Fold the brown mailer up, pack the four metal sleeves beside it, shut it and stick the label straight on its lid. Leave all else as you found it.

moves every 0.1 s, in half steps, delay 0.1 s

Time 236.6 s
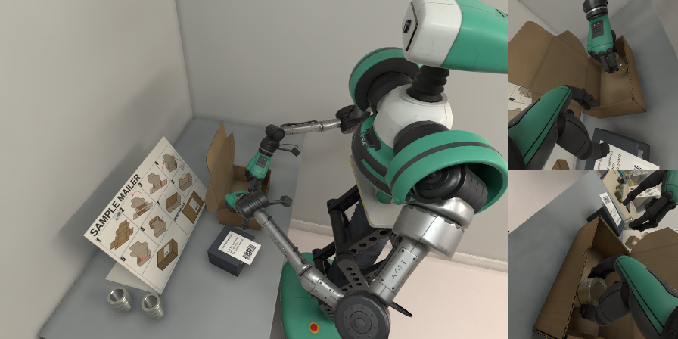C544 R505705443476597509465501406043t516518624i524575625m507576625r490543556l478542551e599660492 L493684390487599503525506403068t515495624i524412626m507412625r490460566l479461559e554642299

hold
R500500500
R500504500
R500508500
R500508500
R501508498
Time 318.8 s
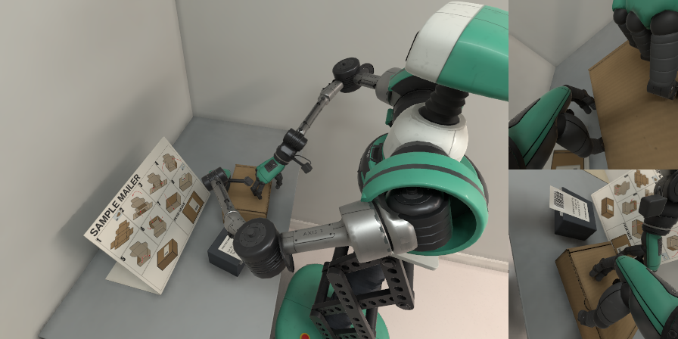C544 R517693423504599510412509454063t515508624i524586626m506586625r490540566l478539559e587614493 L476699430497600509498509400052t515486624i523420625m506420625r490460566l479460559e507630328

hold
Ri500497500
R500506500
R500508500 Lt501501500
R500510500
R502510501i500498499
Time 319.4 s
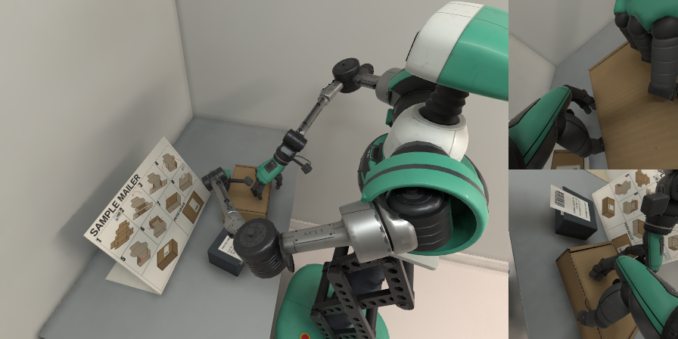C544 R517693423504599510412509454062t515508624i524585626m506586625r490540566l478539559e586614492 L476699430497600509498509400052t515486624i523420625m506420625r490460566l479460559e507630328

R502510501
R502512501 Lt501500500
R500500500500500500500
R502498501i500500501
hold
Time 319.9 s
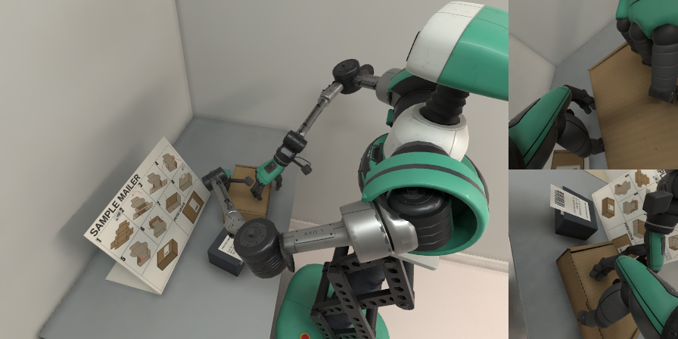C544 R517694423504600509412508454062t515508624i524584625m506585625r490540566l478539559e587615492 L476699430497600509498509400052t515487624i523420625m506420625r490460566l479460559e507630328

Ri500501501
hold
Ri500502500
R499500502 L500498500
R501492503503500499500 L497480501t501501500
R502478501i500502500 L495454502
R503468497 L494442500
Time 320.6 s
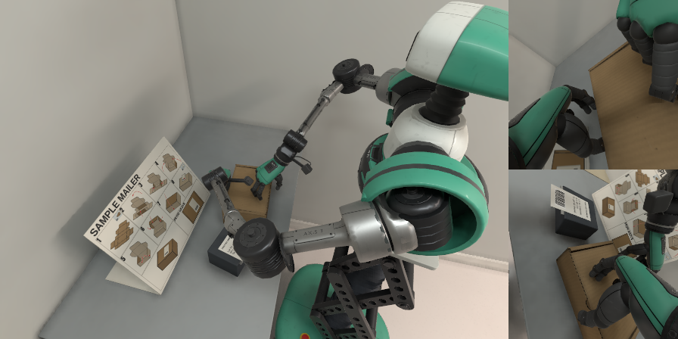C544 R517694423504599510412509454063t515508624i524585626m506586625r490540566l478539559e587615492 L476698431497600509498509400052t515487624i523420625m506420625r490460566l479460559e506629328

R503468499 L496446494500498500500t499500500
R497472503498498499500 L498452487504490501500
R491474508497496501500 L498456476506482500500
R480476521495490502500 L499462466508474501500
R465480534492482504500 L501470460510470501500
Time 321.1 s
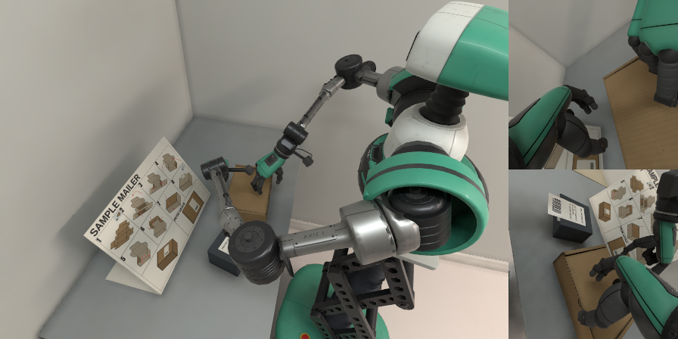C544 R516685424503600509413507451063t515508624i524586626m506586625r490540566l478539559e589610494 L475683427495599512507512401052t515487624i523420625m506420625r490460566l479460559e504623317

R456484542492478506500 L505478460512468502500e507484437
R455486544492478506500 L505482460510468501500e512492441
R467490533492486504500i500499500 L503488472508478501500
R484494516
hold
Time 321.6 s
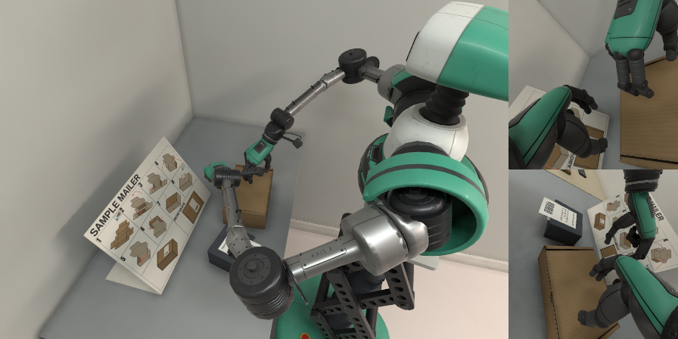C544 R507682434498600503421501438063t515508624i524586626m506586625r490540566l478539559e590607495 L476678418490598519530521407052t515487624i523420625m506420625r490460566l479460559e506621305

R500500500500498500500
hold
hold
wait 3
R503498499
hold
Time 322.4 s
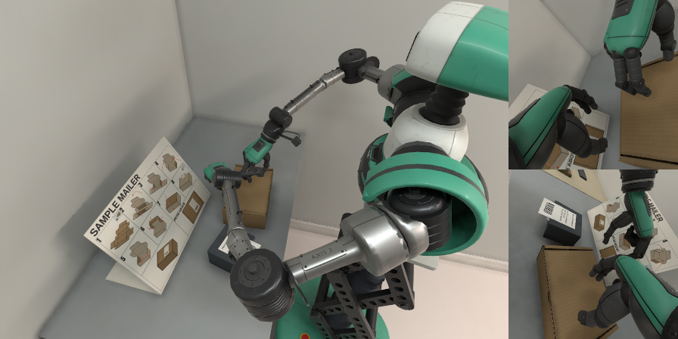C544 R506682434498600503422500437063t515508624i524585626m506586625r490540566l478539559e590607495 L476678418490598519530521407052t515487624i523420625m506420625r490460566l479460559e506621305

hold
hold
B496497502
B487491506
B476485511
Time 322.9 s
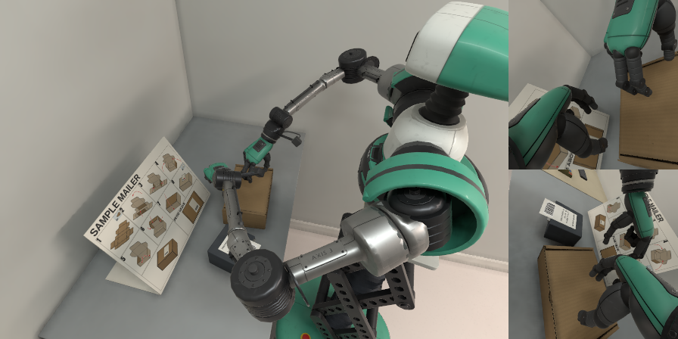C544 R507682434499600503422501437063t515508624i524585626m506586625r490540566l478539559e590607496 L476679418490598519531521407052t515487624i523420625m506420625r490460566l479460559e507621305

B469480514
B467479514
L508494501 B471481513
B480487509
B491494504
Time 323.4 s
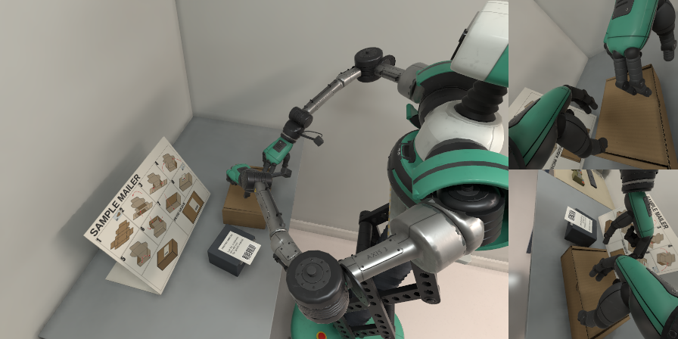C544 R525681433497600502425500433063t515508624i524585626m506586625r490540566l478539559e602607498 L495677415488598518535521409052t515487624i523420625m506420625r490460566l479460559e528621304

hold
hold
hold
hold
hold
